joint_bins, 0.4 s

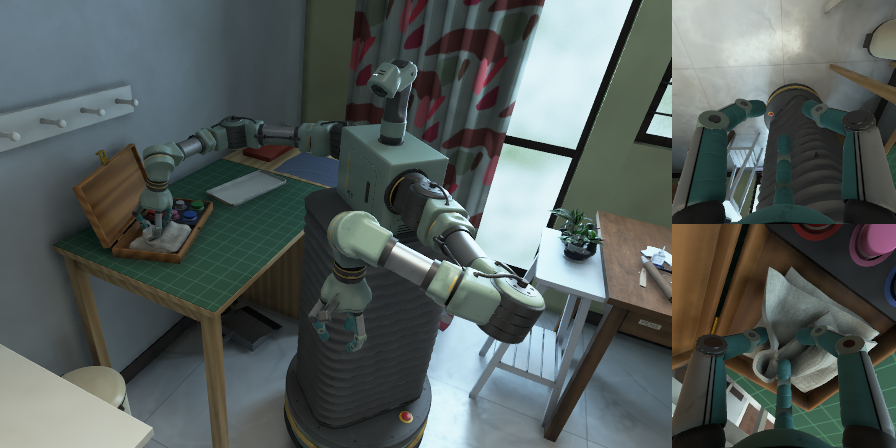R joints 83 43 -88 75 -133 98 30, 618 -336 49, 15 -8 -98, -88 44 -18, 40, tips 0 -28 145, 21 12 144, -27 16 145. L joints 97 81 -81 131 -124 127 -15, 325 381 175, 0 0 -100, 93 -37 0, 48, tips 0 32 146, 28 -16 147, -28 -16 147. Torso joints 290. Base. Camera 656 945 817, -40 -76 -51, -91 42 8

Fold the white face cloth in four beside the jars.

146 125 125 116 133 142 111 59 128 126 130 131 130 131 124 131 131 128 128 128 128 128 128 128 87 128 128 128 128 128 128 128 128 128 128 128 128 128
